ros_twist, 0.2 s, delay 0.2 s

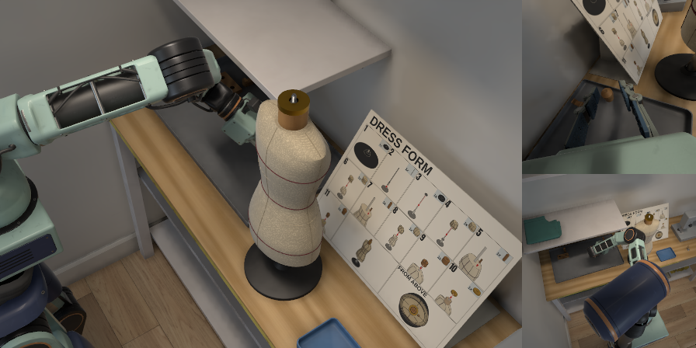R 649 -71 95, 47 -67 -57, -82 -57 -1, 46. Base. Camera 22 -837 1168, 38 54 -75, 83 -56 1

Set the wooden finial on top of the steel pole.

twist: {linear: {x: 0.007, y: -0.001, z: -0.006}, angular: {x: 0.02, y: 0.01, z: -0.06}}
gripper: {position: 0.046}
cmd_vel: {linear: {x: 0.000, y: 0.000}, angular: {z: 0.00}}
